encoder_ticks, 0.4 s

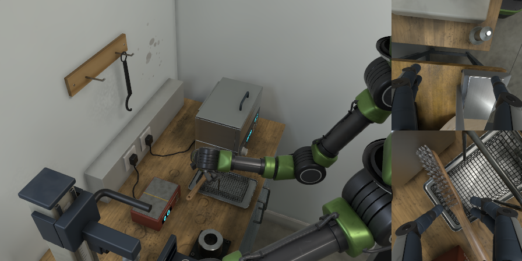R joints -18 18 78 135 77 46, 600 -169 69, -7 -30 -95, -86 51 -10, 50, tips 0 -34 146, 12 33 147, -12 33 146. L joints 42 64 22 -28 -115 -47, 529 683 204, 0 0 -100, -100 0 0, 126, tips 0 75 145, 12 -74 147, -12 -74 147. Torso joints 761. Camera 249 742 1166, 30 -69 -66, -92 -40 0
1843,2252,2936,3589,2919,2576,50,0,-34,146,12,33,147,-12,33,146,2523,2773,2303,1727,736,1511,126,0,75,145,12,-74,147,-12,-74,147,761

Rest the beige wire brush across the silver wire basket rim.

1858,2229,3035,3752,2872,2452,50,0,-34,146,12,33,147,-12,33,146,2523,2775,2299,1727,738,1512,126,0,75,145,12,-74,147,-12,-74,147,761
